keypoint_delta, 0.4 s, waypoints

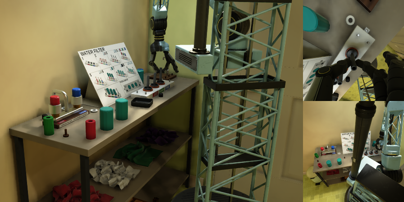R 68 431 1990, 8 100 0, 99 -8 9, 9, tips 0 -18 175, 30 94 177, 0 15 177, -30 94 177. Camera 1400, 1 30 95, 100 -3 0

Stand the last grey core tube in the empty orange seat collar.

R500511500509499502492501500t500522489i500500499m500466482r500501499
